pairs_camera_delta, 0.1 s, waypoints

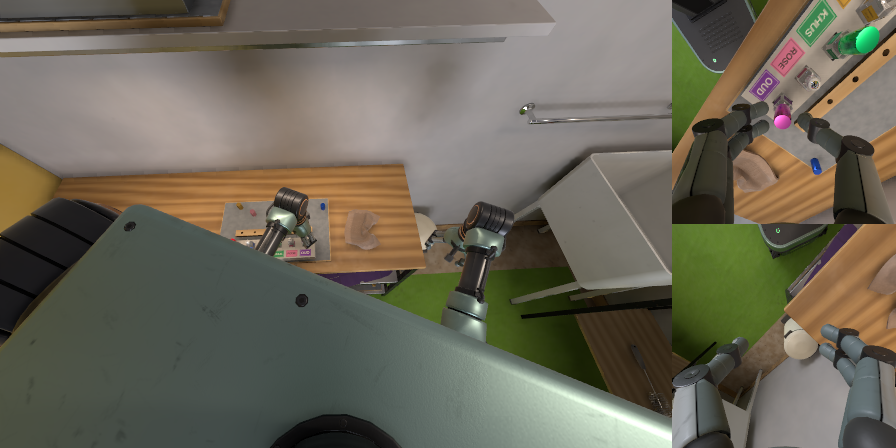R 342 92 735, 0 43 90, -76 -59 28, 80, tips 0 -49 146, 12 48 146, -12 48 146. L -117 46 824, 0 43 90, -67 -67 32, 32, tips 0 25 146, 12 -24 147, -12 -24 147. Base. Head 22 64. Camera 865, 0 -43 -90

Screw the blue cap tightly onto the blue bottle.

R: position x=+0 y=+0 z=+0 rotation rx=-0.1 ry=+0.1 rz=+0.7 grip=+1 thumb thumb_x=+0 thumb_y=+0 thumb_z=+0 index index_x=+0 index_y=+0 index_z=+0 middle middle_x=+0 middle_y=+0 middle_z=+0 | L: position x=+0 y=+0 z=-2 rotation rx=+0.3 ry=-0.1 rz=-0.1 grip=-1 thumb thumb_x=+0 thumb_y=+0 thumb_z=+0 index index_x=+0 index_y=+0 index_z=+0 middle middle_x=+0 middle_y=-1 middle_z=+0 | base forward=+0 left=+0 turn_left=+0.0 | head pan=-0.1 tilt=+0.0
